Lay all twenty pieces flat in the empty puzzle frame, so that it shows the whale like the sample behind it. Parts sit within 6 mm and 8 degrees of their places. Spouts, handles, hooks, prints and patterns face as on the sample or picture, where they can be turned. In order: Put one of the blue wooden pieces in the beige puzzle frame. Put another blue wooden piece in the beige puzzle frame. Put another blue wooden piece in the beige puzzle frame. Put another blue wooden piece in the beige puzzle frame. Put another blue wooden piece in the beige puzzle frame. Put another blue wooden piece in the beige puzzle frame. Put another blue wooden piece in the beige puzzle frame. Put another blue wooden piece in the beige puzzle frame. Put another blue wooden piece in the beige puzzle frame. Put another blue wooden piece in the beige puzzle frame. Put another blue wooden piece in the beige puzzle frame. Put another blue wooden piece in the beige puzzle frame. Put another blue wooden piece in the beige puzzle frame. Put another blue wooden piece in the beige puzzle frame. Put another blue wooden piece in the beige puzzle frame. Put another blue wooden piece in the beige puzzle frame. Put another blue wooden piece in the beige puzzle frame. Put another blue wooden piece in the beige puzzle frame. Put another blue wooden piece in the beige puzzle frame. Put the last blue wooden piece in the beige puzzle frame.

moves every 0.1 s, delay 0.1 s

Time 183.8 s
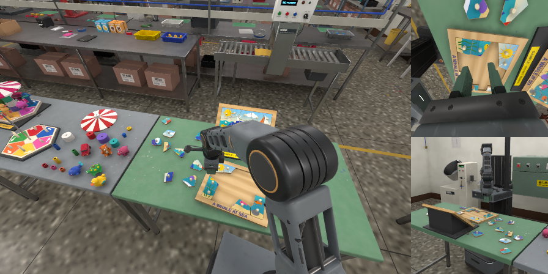C547 R507657346501600500507500600034e532553285

R499500499 B503500535
B504500543
B505500550
B505500557
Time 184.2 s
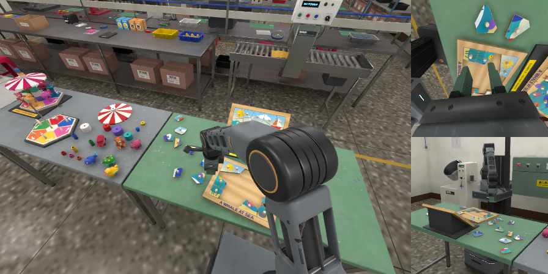C547 R507657345501600500507500600034e532553285

B505500563
B506500568
R499500500 B507501573
B507501577
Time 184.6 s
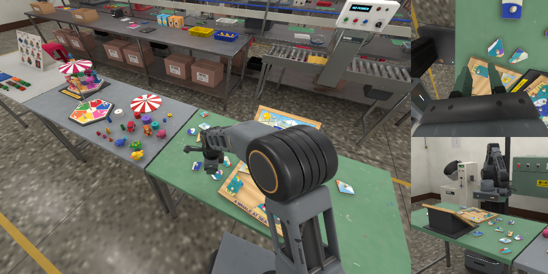C547 R507657345501600500507500600034e532553285

B507501580
B507501581
B508501582
B508501582
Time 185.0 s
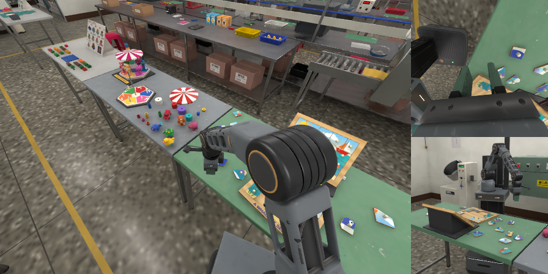C547 R507657345501600500507500600034e530553285

B507501582
B507501580
B507501576
B507501572
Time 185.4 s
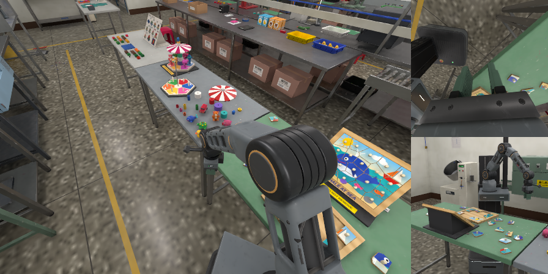C547 R507657346501600500507500600034e532553285

B506501567
B505501562
B505501555
R501499500 B504501548
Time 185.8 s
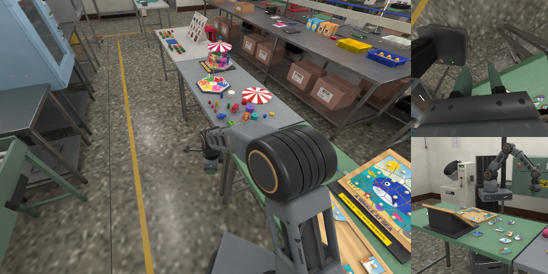C547 R507657345501600500507500600034e532553285

B503500541
R501500500 B503500533
B502500525
B501500516
